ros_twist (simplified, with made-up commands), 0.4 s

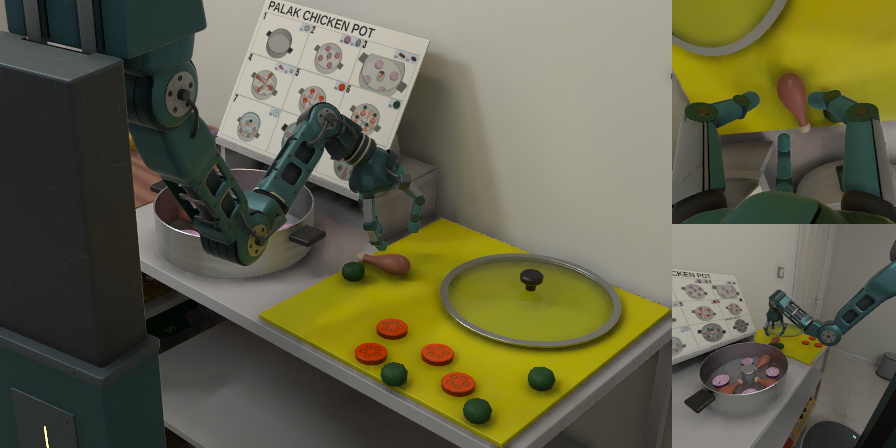R 558 -118 89, 11 -24 -96, -57 78 -26, 66, tips 0 -41 152, 35 20 152, -36 21 152. Base. Camera -947 -932 978, 76 47 -46, 53 -85 1

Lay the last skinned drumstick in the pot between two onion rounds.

twist: {linear: {x: -0.001, y: 0.002, z: -0.097}, angular: {x: -0.02, y: 0.01, z: 0.04}}
gripper: {position: 0.065}
thumb: {thumb_x: 0.000, thumb_y: 0.000, thumb_z: 0.000}
index: {index_x: 0.000, index_y: 0.000, index_z: 0.000}
middle: {middle_x: 0.000, middle_y: 0.000, middle_z: 0.000}
cmd_vel: {linear: {x: 0.000, y: 0.000}, angular: {z: 0.000}}
